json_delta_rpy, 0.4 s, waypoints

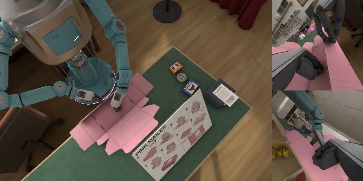R 506 -94 856, 38 31 -87, 78 40 49, 0, tips 13 42 122, 22 49 125, 4 50 125. L 594 -40 816, 3 -6 -100, -37 93 -6, 0, tips 12 -42 121, 23 -47 124, 3 -49 124. Base. Camera 997 -142 1949, -33 20 -92, 68 72 -9

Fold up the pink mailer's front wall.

{"right": {"position": {"x": -14.6, "y": -7.6, "z": 0.6}, "rotation": {"roll": 3.2, "pitch": 0.8, "yaw": -1.0}, "thumb": {"thumb_x": 0.2, "thumb_y": 1.3, "thumb_z": 0.2}, "index": {"index_x": -0.4, "index_y": -1.1, "index_z": -0.5}, "middle": {"middle_x": 0.2, "middle_y": -0.6, "middle_z": 0.0}}, "left": {"position": {"x": -1.0, "y": 3.2, "z": -9.9}, "rotation": {"roll": 0.5, "pitch": 0.6, "yaw": 0.2}, "thumb": {"thumb_x": 0.4, "thumb_y": 1.8, "thumb_z": 0.8}, "index": {"index_x": 0.6, "index_y": -3.1, "index_z": 2.0}, "middle": {"middle_x": -0.6, "middle_y": -2.7, "middle_z": 1.7}}, "base": {"forward": -0.1, "left": 0.0, "turn_left": 0.0}}
